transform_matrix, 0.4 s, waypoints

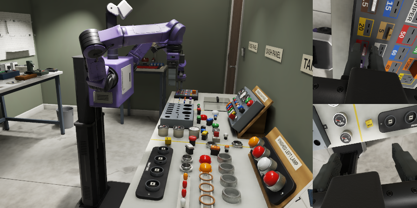R 431 -310 304, 0 0 -100, 0 -100 0, 94. L 395 578 55, 0 0 -100, 100 0 0, 18. Base. Camera 535 -1384 520, -16 94 -29, 99 17 1
right matrix: 1.000 0.000 0.000 0.431 0.000 -1.000 -0.001 -0.310 0.000 0.001 -1.000 0.304; gripper: 0.094
left matrix: 0.000 1.000 -0.002 0.395 1.000 0.000 0.000 0.578 0.000 -0.002 -1.000 0.055; gripper: 0.018
base: 0.000 0.000 0.000

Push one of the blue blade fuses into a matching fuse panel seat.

right matrix: 1.000 0.000 0.000 0.430 0.000 -1.000 -0.001 -0.311 0.000 0.001 -1.000 0.304
left matrix: -0.001 1.000 0.000 0.408 1.000 0.001 0.001 0.471 0.001 0.000 -1.000 0.076
